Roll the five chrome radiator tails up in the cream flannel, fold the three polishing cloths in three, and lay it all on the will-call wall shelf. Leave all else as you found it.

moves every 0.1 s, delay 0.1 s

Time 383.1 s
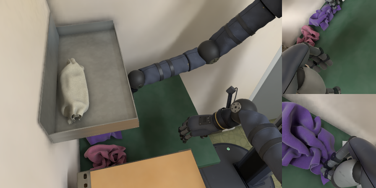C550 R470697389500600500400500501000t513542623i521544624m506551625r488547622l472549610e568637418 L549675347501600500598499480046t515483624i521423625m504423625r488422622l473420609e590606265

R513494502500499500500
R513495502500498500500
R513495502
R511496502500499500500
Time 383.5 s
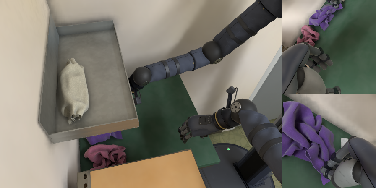C550 R476694390500600500400500499000t513542623i521544623m505551625r488547622l472549610e574641422 L549675347501600500598499480046t515483624i521423625m504423625r488422622l473420609e590606265

R508497501
R504499501
hold
hold
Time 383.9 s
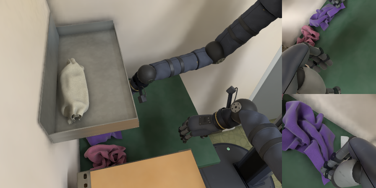C550 R479693390500600500400500498000t513542623i521544623m505551625r488547622l472549610e577643424 L549675347501600500598499480046t515483624i521423625m504423625r488422622l473420609e590606265

hold
hold
R504499500500499500500
R508499501500498500500
R513500503
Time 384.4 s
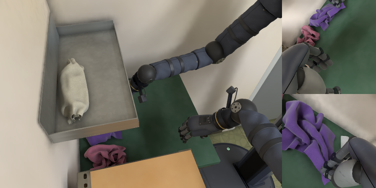C550 R480693390500600500400500498000t512542623i521544623m505551625r488547622l472549610e577643425 L549675347501600500598499480046t515483624i521423625m504423625r488422622l473420609e590606265

R516499504500498500500
R519498504500497500500
R522499505500497500500
R525499505500497499500t507529484
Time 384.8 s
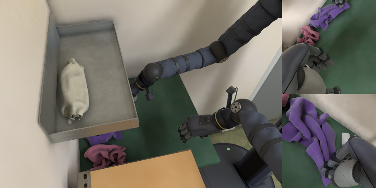C550 R486692392500600500400500494000t512544623i521544623m504552626r488547622l472549610e583645429 L549675347501600500598499480046t515483624i521423625m504423625r488422622l473420609e590606265

R527498505500496499500
R527498506500496500500
R528499507500497500500
R528499506500497500500
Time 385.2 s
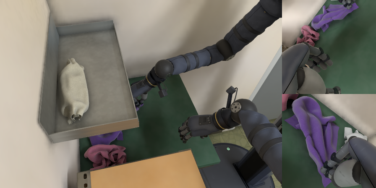C550 R498691394500600500401500489000t512544623i521544623m504552626r488547622l472549610e593648436 L549675347501600500598499480046t515483624i521423625m504423625r488422622l473420609e590606265

R527498506500496499500
R527498506500496499500
R528499507500496500500
R528500507500496500500
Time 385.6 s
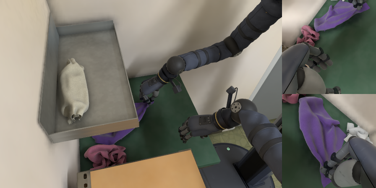C550 R510691397500600500401500484000t512544623i521544623m504552626r488547622l472549610e603648443 L549675347501600500598499480046t515483624i521423625m504423625r488422622l473420609e590606265

R527500507500497500500
R527500508500497500500
R527500508500497499500
R527500508500496499500e520491519
